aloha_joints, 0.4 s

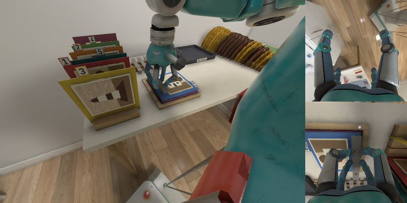R joints 31 60 -45 129 62 -96 41, 323 -282 38, 1 -2 -100, 91 41 0, 28, tips 0 -21 123, 22 0 122, 0 21 123, -21 0 123. L joints 81 105 -58 109 -67 103 -62, 344 467 347, 0 1 -100, 0 -100 -1, 126, tips 0 73 123, 73 0 123, 0 -73 123, -73 0 123. Torso joints 474. Base. Head -45 46. Camera 133 -57 246, 49 -49 -72, -71 -71 0
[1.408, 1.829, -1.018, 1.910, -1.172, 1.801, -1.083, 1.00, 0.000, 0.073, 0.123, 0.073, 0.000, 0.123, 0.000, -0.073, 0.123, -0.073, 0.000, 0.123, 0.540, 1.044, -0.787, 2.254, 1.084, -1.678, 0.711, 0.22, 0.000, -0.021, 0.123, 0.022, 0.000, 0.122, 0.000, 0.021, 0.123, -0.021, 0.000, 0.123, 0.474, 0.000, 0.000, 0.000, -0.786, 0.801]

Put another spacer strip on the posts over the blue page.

[1.408, 1.829, -1.018, 1.910, -1.172, 1.801, -1.083, 1.00, 0.000, 0.073, 0.123, 0.073, 0.000, 0.123, 0.000, -0.073, 0.123, -0.073, 0.000, 0.123, 0.539, 1.040, -0.791, 2.252, 1.078, -1.677, 0.712, 0.11, 0.000, -0.017, 0.121, 0.017, -0.001, 0.120, 0.000, 0.016, 0.121, -0.017, -0.001, 0.121, 0.474, 0.000, 0.000, 0.000, -0.784, 0.801]
